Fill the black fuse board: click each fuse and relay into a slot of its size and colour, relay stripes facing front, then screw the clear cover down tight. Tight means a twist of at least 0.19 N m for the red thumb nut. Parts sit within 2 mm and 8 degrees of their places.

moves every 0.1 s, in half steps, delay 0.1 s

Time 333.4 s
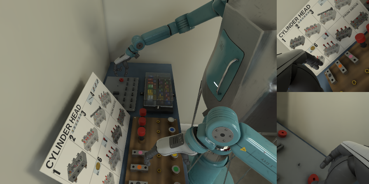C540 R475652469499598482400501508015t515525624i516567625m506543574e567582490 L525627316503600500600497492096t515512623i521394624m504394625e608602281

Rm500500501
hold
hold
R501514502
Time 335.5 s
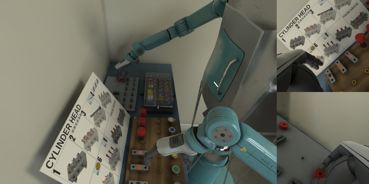C540 R475659469499598483400500508010t515529624i515564625m506544572e566584487 L525627316503600500600497492096t515512623i521394624m504394625e608602281

R500460500t501506499i501494499m500500497
R500440500m500500497
R506420501m500500497
R511406502m500500497e519458542
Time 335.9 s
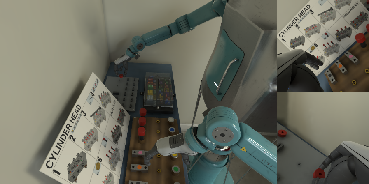C540 R476647469499598483400500508011t515528624i515564626m506544568e569580493 L525627316503600500600497492096t515512623i521394624m504394625e608602281

R537420504498498501500i501493498m500500497e536456548
R572456506t501508498i501491498e562462552
R601484509t501510497i501490497m500501498e579464552
R609496510t501511497i501489497m500501498e582458548
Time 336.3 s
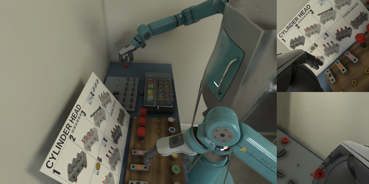C540 R489636471498598483400499507010t515528624i515564626m507544565e581571503 L525627316503600500600497492096t515512623i521394624m504394625e608602282

R609500510t501512497i502488496m500501498e577450542
R609502510t501514497i502487496e573440535
R609502510e565430531
R608502509
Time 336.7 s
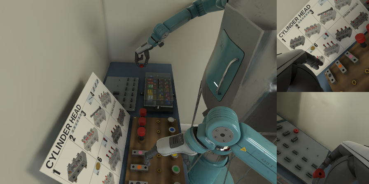C540 R510635473498598482400499507010t515529624i515563625m507545563e593562510 L525627316503600500600497492096t515512623i521394624m504394625e608602281

R604512506t502514496
R592528507
R567548505t502512497i502490497
R533562502t501507498i501493498
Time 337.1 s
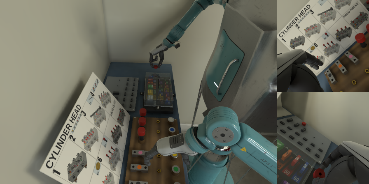C540 R532641474498598482400500507010t515529624i515563625m507545563e603548514 L525627316503600500600497492096t515512623i521394624m504394625e608602281

R507558500t501506499i500495499
R500540500m500500501
R500520500
R500508500m500500502
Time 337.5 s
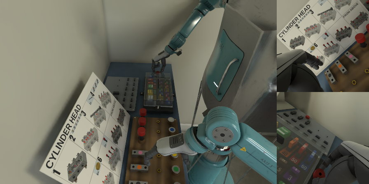C540 R533650474499598482400500507010t515529624i515564626m507545563e603555512 L525627316503600500600497492096t515512623i521394624m504394625e608602281

hold
hold
R498502501502502499500
R498504501
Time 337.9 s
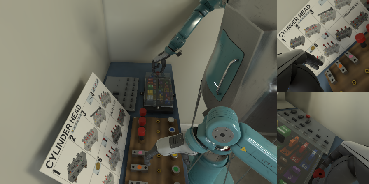C540 R533651474499598482400500507011t515529625i515564626m507545565e603556512 L525627316503600500600497492096t515512623i521394624m504394625e608602281

R498506501
R498506501
R500504500
R500504500
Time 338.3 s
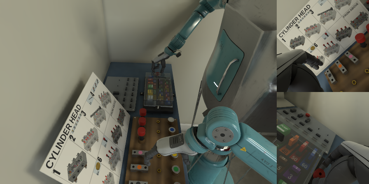C540 R533652474499598483400500508011t515529625i515564626m507545565e603557512 L525627316503600500600497492096t515512623i521394624m504394625e608602281

hold
hold
hold
R500504500
R500508500
